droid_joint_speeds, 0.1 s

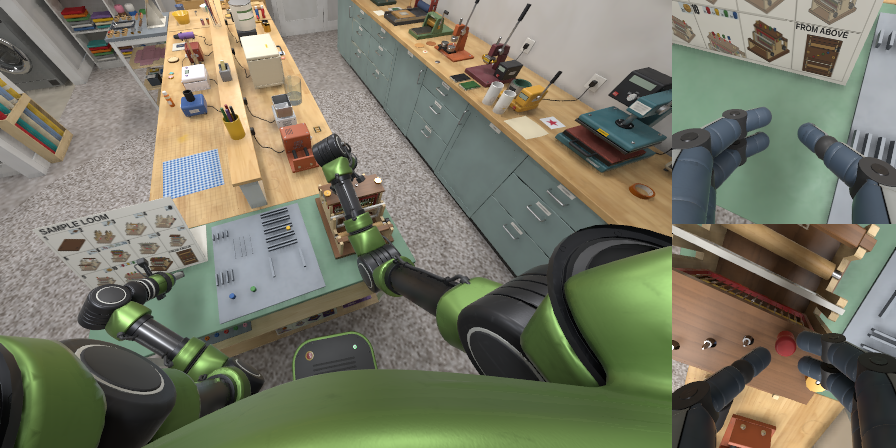R joints -16 28 92 -37 -100 -126, 634 -133 253, 0 0 -100, -62 78 0, 21, tips 0 -20 145, 12 19 147, -12 19 146. L joints 51 -5 118 41 -100 59, 418 500 175, 44 37 -82, 39 -90 -20, 22, tips 0 20 146, 12 -18 146, -12 -19 146. Torso joints 768. Base. Camera 102 -10 899, 51 -9 -85, -17 -99 0

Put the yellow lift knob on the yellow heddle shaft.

[0.02, 0.00, 0.07, -0.06, -0.07, 0.12, 0.83, 0.000, 0.000, 0.000, 0.000, 0.000, 0.000, 0.000, 0.000, 0.000, -0.16, 0.03, -0.06, -0.11, -0.12, -0.20, 0.81, 0.000, 0.019, -0.003, 0.000, -0.021, -0.005, 0.000, -0.018, -0.004, 0.000, 0.000, 0.000, 0.00]
